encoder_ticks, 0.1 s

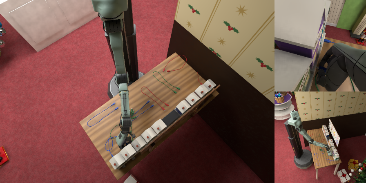R joints -5 29 62 -16 -60 77, 786 47 27, 25 38 -89, 53 -82 -20, 0, tips 18 43 129, 24 70 132, 8 55 75, -13 51 67. Torso joints 708. Base. Camera 920 179 1485, -38 -3 -92, 1 100 -4
1987,2373,2751,1862,1362,2928,0,18,43,129,24,70,132,8,55,75,-13,51,67,708,0,0,2048

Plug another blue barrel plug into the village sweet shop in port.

1998,2347,2796,1876,1348,2911,0,25,62,119,28,52,121,8,54,75,-13,51,67,708,0,0,2048
